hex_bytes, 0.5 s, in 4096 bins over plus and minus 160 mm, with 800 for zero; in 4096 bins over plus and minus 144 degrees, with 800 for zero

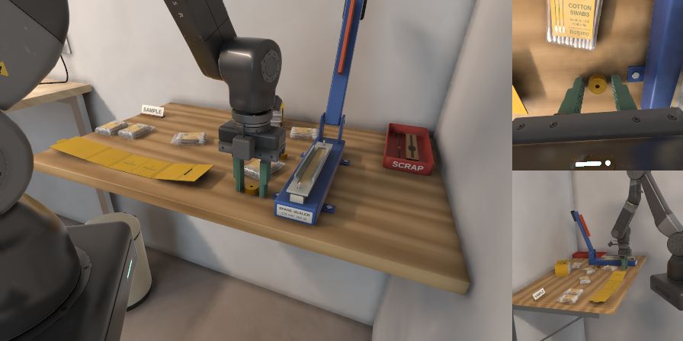R -6 294 479, 0 100 -1, 92 0 -39, 38. Base. Camera 309, 0 47 88, 100 -1 0

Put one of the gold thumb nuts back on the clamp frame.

8027F87FF805804800FFB800800800
